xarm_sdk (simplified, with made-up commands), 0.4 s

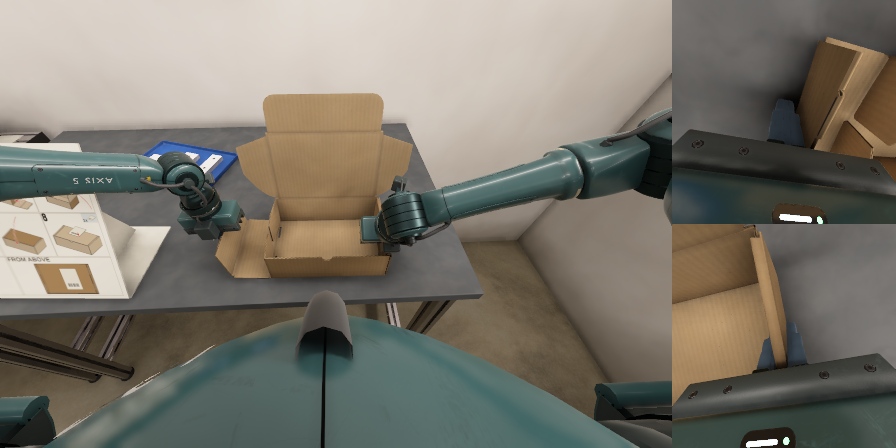R 454 -117 25, 48 -1 -88, 0 -100 1, 9. L 453 230 14, 0 -10 -99, -2 -99 10, 0. Base. Head -2 50. Camera 105 -3 486, 65 -2 -76, -3 -100 0
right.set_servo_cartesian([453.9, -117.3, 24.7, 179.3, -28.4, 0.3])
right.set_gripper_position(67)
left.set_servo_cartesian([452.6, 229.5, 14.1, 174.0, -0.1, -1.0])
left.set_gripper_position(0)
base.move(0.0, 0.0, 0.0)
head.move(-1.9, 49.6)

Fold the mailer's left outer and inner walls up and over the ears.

right.set_servo_cartesian([454.8, -118.2, 17.4, 177.0, -29.7, 1.2])
right.set_gripper_position(0)
left.set_servo_cartesian([453.4, 218.6, 10.3, 178.6, -0.1, -0.8])
left.set_gripper_position(1)
